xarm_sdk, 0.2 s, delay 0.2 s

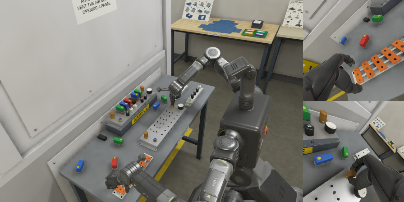R 502 -162 68, 3 -1 -100, 48 -88 3, 16, tips 16 33 123, 22 65 125, 5 63 124, -10 43 56, -22 42 51. L 431 501 43, 0 0 -100, -100 -1 0, 72, tips 15 -4 125, 24 -90 126, 6 -90 126, -10 -40 66, -21 -39 60. Base. Camera -56 893 970, 46 -66 -60, -84 -53 -6
right.set_servo_cartesian([502.1, -161.6, 68.3, 178.4, -1.1, 28.5])
right.set_gripper_position(143)
right.move_thumb(15.9, 32.5, 123.2)
right.move_index(22.2, 64.6, 125.3)
right.move_middle(5.4, 62.8, 124.3)
right.move_ring(-10.5, 42.6, 56.0)
right.move_little(-21.9, 41.8, 50.8)
left.set_servo_cartesian([430.9, 500.8, 43.1, 179.8, 0.2, -89.7])
left.set_gripper_position(634)
left.move_thumb(14.5, -3.6, 124.6)
left.move_index(23.9, -90.2, 125.9)
left.move_middle(6.0, -90.0, 125.7)
left.move_ring(-9.7, -40.0, 65.9)
left.move_little(-21.5, -39.2, 59.8)
base.move(0.0, 0.0, 0.0)

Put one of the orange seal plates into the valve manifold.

right.set_servo_cartesian([505.1, -160.4, 70.3, 179.8, -0.2, 50.0])
right.set_gripper_position(164)
right.move_thumb(15.8, 31.4, 123.3)
right.move_index(22.5, 65.4, 125.3)
right.move_middle(5.4, 63.7, 124.3)
right.move_ring(-10.7, 42.8, 55.8)
right.move_little(-21.1, 41.0, 51.2)
left.set_servo_cartesian([430.2, 501.6, 21.6, 179.8, 0.2, -89.7])
left.set_gripper_position(482)
left.move_thumb(14.5, -12.7, 124.6)
left.move_index(23.9, -80.7, 126.0)
left.move_middle(6.0, -82.9, 125.8)
left.move_ring(-9.7, -40.1, 66.1)
left.move_little(-21.3, -39.2, 59.4)
base.move(0.1, 0.0, 0.0)
